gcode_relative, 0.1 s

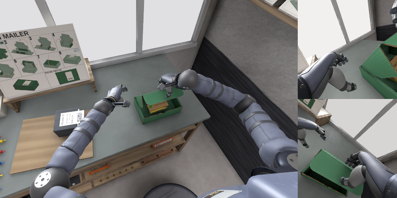R 578 -145 206, 3 0 -100, 100 -8 3, 47, tips 15 16 124, 21 78 126, 4 78 125, -12 78 122, -27 80 109. L 689 29 107, 14 -45 -88, -87 37 -32, 77, tips 14 -1 124, 21 -93 125, 4 -93 125, -12 -93 122, -27 -94 107. Base. Camera 192 187 810, 50 -32 -81, -45 -89 7

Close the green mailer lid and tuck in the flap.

T1 G91 G1 X0.0 Y0.0 Z0.0 A0.0 B0.0 C0.0 S46.3
T2 G91 G1 X1.0 Y-3.8 Z-3.0 A2.3 B-1.3 C-4.0 S79.8
T2 M100 (thumb) 0.5 2.5 0.0
T2 M100 (index) 0.0 -2.1 0.1
T2 M100 (middle) 0.0 -2.0 0.1
T2 M100 (ring) 0.0 -2.0 0.1
T2 M100 (little) -0.5 -1.6 -0.8
